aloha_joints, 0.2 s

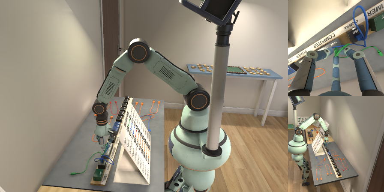R joints -6 42 106 0 30 -23, 460 57 85, -6 0 -100, 87 49 -5, 17, tips 0 -16 147, 14 8 147, -15 9 147. Torso joints 313. Base. Camera 190 1021 843, 6 -91 -41, -100 -8 4
[-0.113, 0.740, 1.849, 0.004, 0.529, -0.406, 0.12, 0.000, -0.016, 0.147, 0.014, 0.008, 0.147, -0.015, 0.009, 0.147, 0.313, 0.000, 0.000, 0.000]

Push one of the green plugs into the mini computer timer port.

[-0.109, 0.767, 1.792, 0.016, 0.620, -0.420, 0.06, 0.000, -0.013, 0.147, 0.010, 0.006, 0.146, -0.010, 0.006, 0.146, 0.313, 0.000, 0.000, 0.000]
